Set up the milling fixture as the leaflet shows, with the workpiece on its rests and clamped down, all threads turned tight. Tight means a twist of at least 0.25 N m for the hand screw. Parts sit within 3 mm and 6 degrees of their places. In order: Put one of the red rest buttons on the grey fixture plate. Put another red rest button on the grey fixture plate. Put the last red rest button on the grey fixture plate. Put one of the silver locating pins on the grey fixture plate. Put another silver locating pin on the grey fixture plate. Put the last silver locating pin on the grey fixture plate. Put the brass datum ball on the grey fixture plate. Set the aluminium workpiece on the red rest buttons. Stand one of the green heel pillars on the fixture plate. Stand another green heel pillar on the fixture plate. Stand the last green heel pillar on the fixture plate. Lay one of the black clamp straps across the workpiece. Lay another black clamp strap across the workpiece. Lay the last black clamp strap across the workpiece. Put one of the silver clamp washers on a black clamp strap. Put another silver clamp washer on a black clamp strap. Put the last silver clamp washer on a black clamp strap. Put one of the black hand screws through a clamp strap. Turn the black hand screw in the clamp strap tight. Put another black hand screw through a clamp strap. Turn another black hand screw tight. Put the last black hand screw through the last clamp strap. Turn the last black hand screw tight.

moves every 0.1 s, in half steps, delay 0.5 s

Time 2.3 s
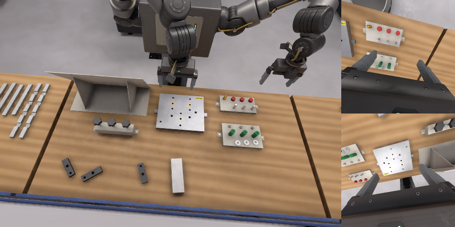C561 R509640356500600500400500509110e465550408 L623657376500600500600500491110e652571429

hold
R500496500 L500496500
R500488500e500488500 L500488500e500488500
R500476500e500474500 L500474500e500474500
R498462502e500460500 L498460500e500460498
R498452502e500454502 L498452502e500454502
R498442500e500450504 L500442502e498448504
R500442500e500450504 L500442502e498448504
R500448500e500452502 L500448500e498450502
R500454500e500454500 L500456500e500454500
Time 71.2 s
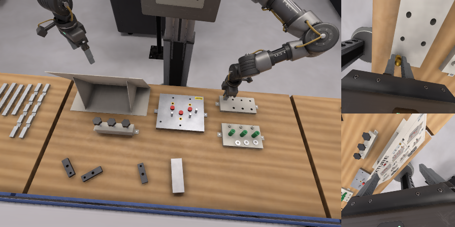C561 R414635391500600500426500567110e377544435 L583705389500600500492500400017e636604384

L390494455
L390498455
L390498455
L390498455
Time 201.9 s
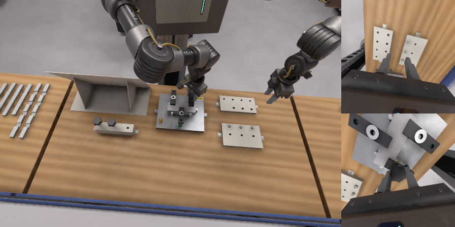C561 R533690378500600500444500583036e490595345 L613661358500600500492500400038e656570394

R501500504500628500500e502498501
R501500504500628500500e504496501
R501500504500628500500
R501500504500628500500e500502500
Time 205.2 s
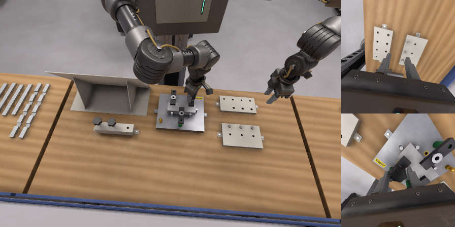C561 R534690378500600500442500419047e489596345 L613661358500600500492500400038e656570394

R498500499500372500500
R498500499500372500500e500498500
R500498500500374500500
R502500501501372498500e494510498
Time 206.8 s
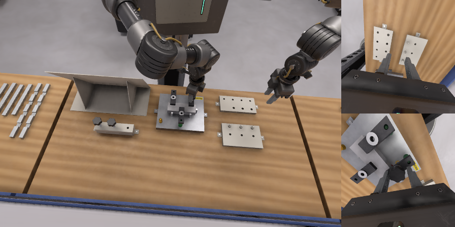C561 R533690378499600500534500594047e492592346 L613661358500600500492500400038e656571394

R500500500500372500500e498504499
R498500499500396500482e494512498
R500500500500444500500
hold
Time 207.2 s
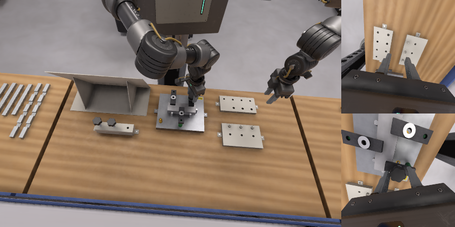C561 R533690378500600500450500587047e492591346 L613661358500600500492500400038e656570394

hold
hold
hold
R500500500500526500490
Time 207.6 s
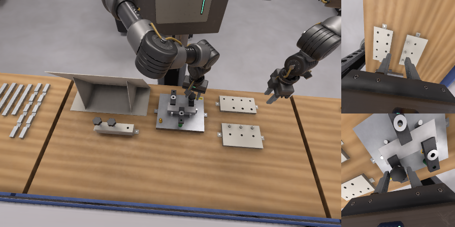C561 R533691378500600499402500522047e491592346 L613661358500600500492500400038e656570394

R500500500500572500500
R500500500500610500500
R500500500500624500500
R500500500500626500500e496508499
R499500502500626500500e500500500
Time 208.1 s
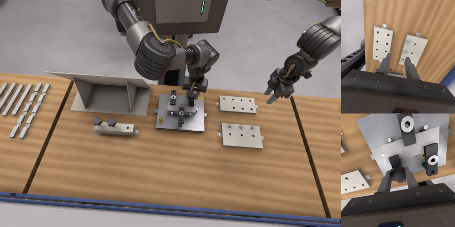C561 R533690378500600499401500515036e491593346 L613661358500600500492500400038e656570394

R499500502500628500500
R499500502500626500500e500498500
R499500502500628500500
R499500502500626500500e496506499
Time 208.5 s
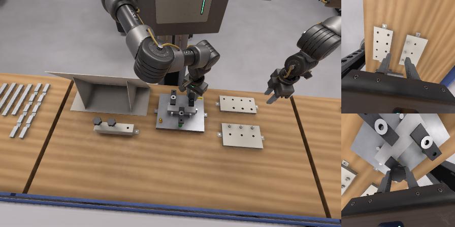C561 R533690378500600500428500569036e490596345 L613661358500600500492500400038e656570394

R499500504500628500500e500500500
R501500504500628500500e504496501
R501500504500626500500
R501500504500626500500e502498501
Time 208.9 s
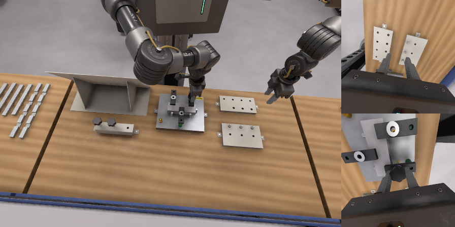C561 R533691378499600500506500600036e489597345 L613661358500600500492500400038e656570394

R501500504500626500500
R501500504500626500500e500502500
R503500505500626500500e504496501
R503500503500628500500
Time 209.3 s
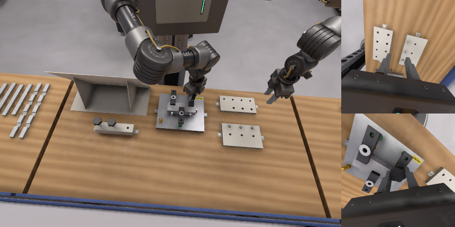C561 R533691378500600500573500568036e489597345 L613661358500600500492500400038e656570394

R503500503500626500500e500502500
R503500503500628500500e506496502
R503500503500628500500
R503500503500628500500e502500501
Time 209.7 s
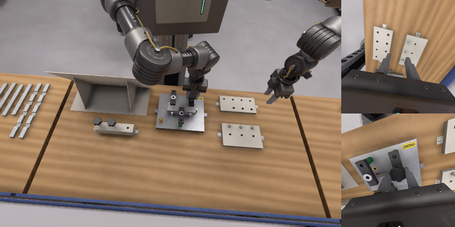C561 R533691377500600500598500479036e488598345 L613661358500600500492500400038e656570394

R504500501500602500500e506492502
R504500501500558500500
hold
hold
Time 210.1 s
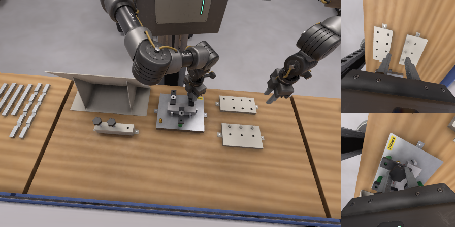C561 R533691378500600500547500412036e489597345 L612661358500600500492500400038e656571394

hold
hold
hold
hold
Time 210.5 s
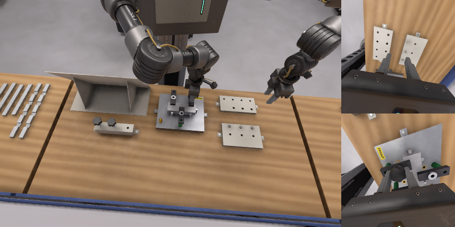C561 R533691378500600500485500401036e489596345 L613661358500600500492500400038e656570394

R504500501500502500518
hold
hold
hold
R498496499
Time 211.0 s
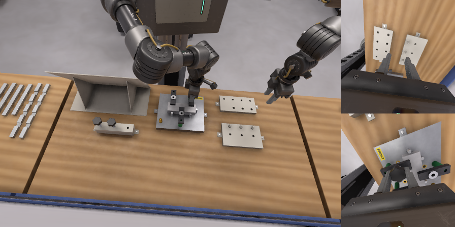C561 R533691378500600500483500402036e489596345 L613661358500600500492500400038e656570394

R498478499
R496460499500498500500
R487450489500478500500
R471454478500452500500
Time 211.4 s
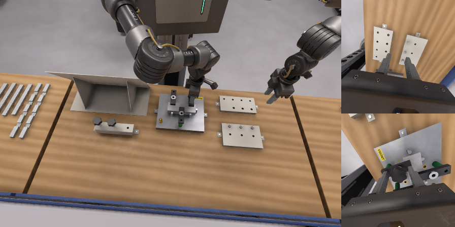C561 R534691378500600500482500402054e490596345 L613661358500600500492500400038e656570394

R451464457500428500500e445446476
R432478443500414500500
R424490436500410500500
R423496438500410500500
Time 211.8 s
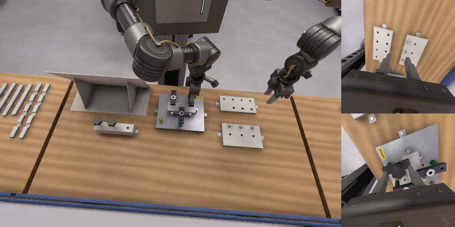C561 R533686378500600500483500401054e489593345 L613661358500600500492500400038e656570394

R423502440500410500500
R422502442500408500500
R418502442500406500500e412480493
R415502445500406500500e411476497
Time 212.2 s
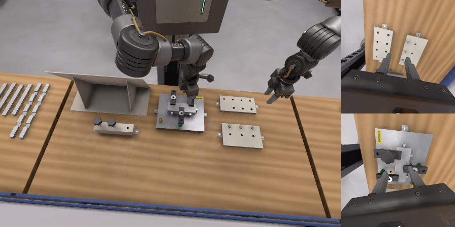C561 R523679369500600500532500405054e480584341 L613661358500600500492500400038e656570394

R411502449500406500500e411478501
R408502454500404500500e408480504
R408502460498406499500e413482508
R404504465498406499500
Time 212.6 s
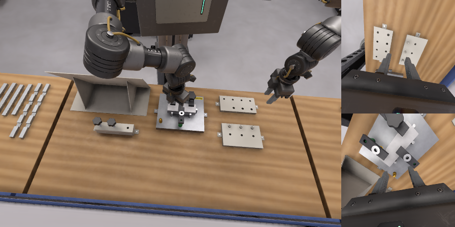C561 R508679357500600500581500442054e462580336 L613661358500600500492500400038e656570394

R402502471500406500500e400502518
R400504478500404500500e393512525
R402502485500406500500e396512530
R402502490497410501500e403516534
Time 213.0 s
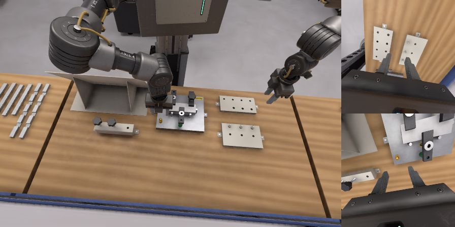C561 R493680348500600501600500494054e444576336 L613661358500600500492500400038e657571394

R415502496499422502500
R428502502500432500500
R429502505500432500500e427514538
R423504505500430500500e418518545
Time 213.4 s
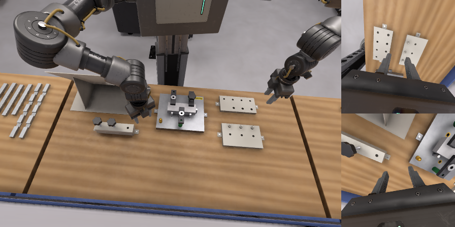C561 R472681341500600500578499562054e424576339 L613661358500600500492500400038e656571394

R414508506500448500500e423512549
R415514504500474500500e429518551
R438516503500492500500e447526540
R463516503e469528526
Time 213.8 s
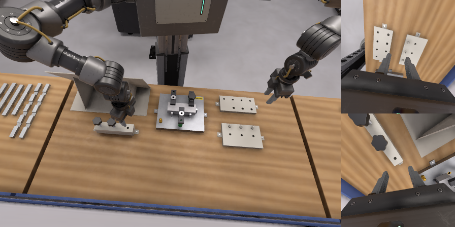C561 R455681340500600500537500593054e407577346 L613661358500600500492500400038e656571394

R487510500
R496506501499500502500
hold
hold
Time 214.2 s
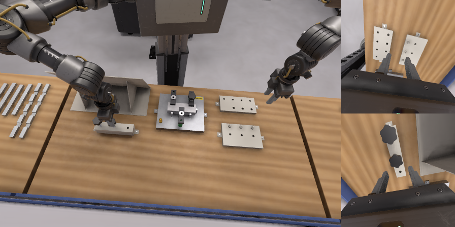C561 R439683341500600500508500600054e391580355 L613661358500600500492500400038e656570394

R497500501
hold
hold
R501512498
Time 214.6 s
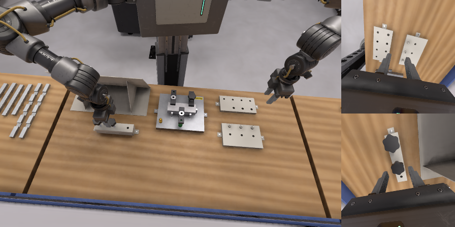C561 R436685341500600500507500600054e387584358 L613661358500600500492500400038e656571394

R501524498
R501534498
R501532498
R500526500
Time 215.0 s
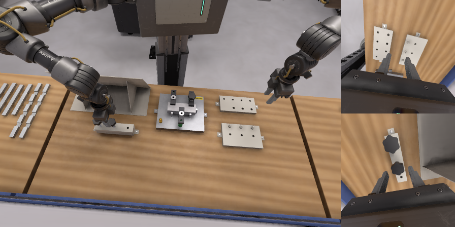C561 R436685341500600500507500600054e387584358 L613661358500600500492500400038e656571394

R500518500
R500510500
hold
hold
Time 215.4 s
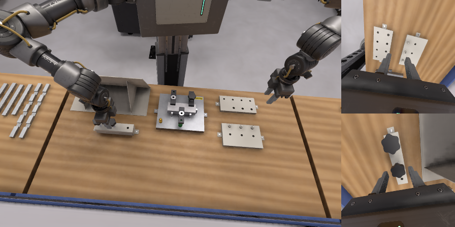C561 R436690341500600500507500600054e388586358 L613661358500600500492500400038e656571394

R500500500500500500460
R500500500500500500460
R500500500500500500460
R500500500500500500464
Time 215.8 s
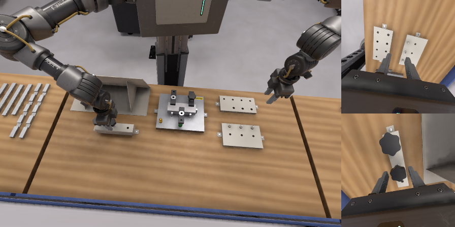C561 R436693341500600500507500600054e388589357 L613661358500600500492500400038e656571394

hold
hold
R499480502
R499458502500498500500
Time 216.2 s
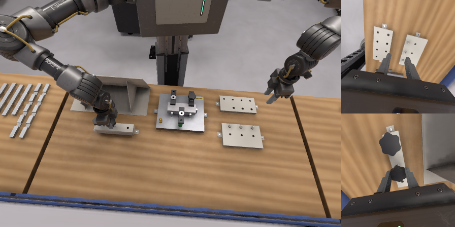C561 R436693341500600500507500600036e388589357 L613661358500600500492500400038e656571394

R502434501500494500500
R509426499500488500500
R537432495500472500500
R566446492500456500500e550458463
R585464491502448501500e571466449
R589478491502448501500e577476449
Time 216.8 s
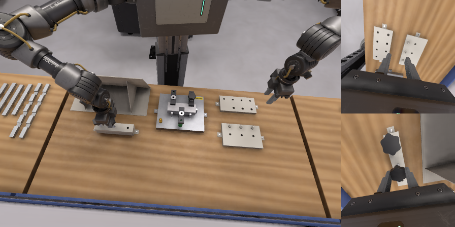C561 R436690341500600500507500600036e388587358 L613661358500600500492500400038e656571394

R593488492500448500500e578488452
R597488493498446499500e589488453
R603488499500442500500
R608488505501438498500
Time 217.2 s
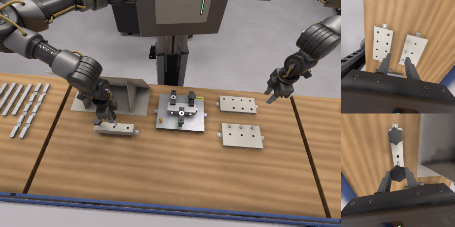C561 R442677340500600499489501599036e391579355 L612661358500600500492500400038e656571394

R615486509501436498500
R613486515500436500500
R612486523500438500500
R606488530500438500500e610484485
